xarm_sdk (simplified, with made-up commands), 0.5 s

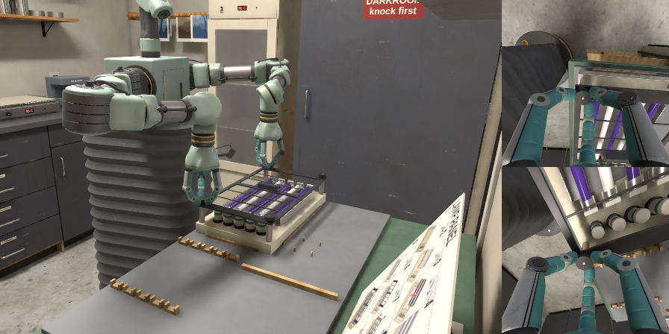R 320 -327 962, -5 1 -100, 38 -92 -3, 20, tips 0 -21 146, 17 7 146, -8 13 145. L 425 36 961, 0 1 -100, 95 33 0, 19, tips 0 15 145, 14 -16 145, -17 -2 145. Base. Camera 675 -1228 1359, -23 93 -30, 97 24 2
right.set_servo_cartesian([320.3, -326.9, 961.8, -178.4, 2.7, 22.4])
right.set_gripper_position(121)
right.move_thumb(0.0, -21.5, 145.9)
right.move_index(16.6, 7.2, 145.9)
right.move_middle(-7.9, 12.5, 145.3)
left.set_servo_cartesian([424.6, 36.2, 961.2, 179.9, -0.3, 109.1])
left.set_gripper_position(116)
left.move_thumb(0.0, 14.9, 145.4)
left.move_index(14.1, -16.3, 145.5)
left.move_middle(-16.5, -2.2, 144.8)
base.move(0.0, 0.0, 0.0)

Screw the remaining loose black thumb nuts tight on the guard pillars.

right.set_servo_cartesian([317.0, -329.3, 991.0, -178.4, 2.8, 21.9])
right.set_gripper_position(311)
right.move_thumb(0.0, -33.2, 146.0)
right.move_index(28.9, 16.3, 146.2)
right.move_middle(-30.8, 20.5, 145.7)
left.set_servo_cartesian([422.4, 40.8, 991.6, 179.9, -0.3, 108.6])
left.set_gripper_position(298)
left.move_thumb(0.0, 31.4, 146.7)
left.move_index(28.4, -17.9, 146.4)
left.move_middle(-32.0, -17.5, 146.3)
